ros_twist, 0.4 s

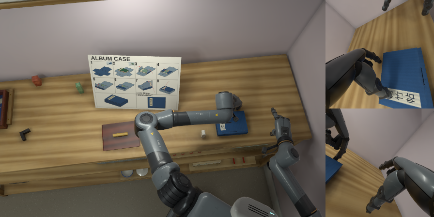R 633 -2 865, 48 22 -85, 76 37 53, 71, tips 17 -13 122, 29 105 124, 6 43 75, -13 40 67. L 588 200 825, -15 5 -99, -93 33 16, 57, tips 17 3 124, 28 -96 125, 6 -44 75, -13 -40 67. Base. Camera -55 186 2209, 32 20 -93, 53 -85 0

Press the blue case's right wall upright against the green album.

right_twist: {linear: {x: 0.000, y: 0.000, z: 0.000}, angular: {x: 0.00, y: 0.00, z: 0.00}}
right_gripper: {position: 0.071}
right_thumb: {thumb_x: 0.000, thumb_y: 0.000, thumb_z: 0.000}
right_index: {index_x: 0.000, index_y: 0.000, index_z: 0.000}
right_middle: {middle_x: 0.000, middle_y: 0.000, middle_z: 0.000}
right_ring: {ring_x: 0.000, ring_y: 0.000, ring_z: 0.000}
left_twist: {linear: {x: -0.024, y: -0.073, z: 0.051}, angular: {x: -0.22, y: -0.60, z: -0.09}}
left_gripper: {position: 0.056}
left_thumb: {thumb_x: 0.000, thumb_y: 0.000, thumb_z: 0.000}
left_index: {index_x: 0.000, index_y: 0.000, index_z: 0.000}
left_middle: {middle_x: 0.000, middle_y: 0.000, middle_z: 0.000}
left_ring: {ring_x: 0.000, ring_y: 0.000, ring_z: 0.000}
cmd_vel: {linear: {x: 0.000, y: 0.000}, angular: {z: 0.000}}
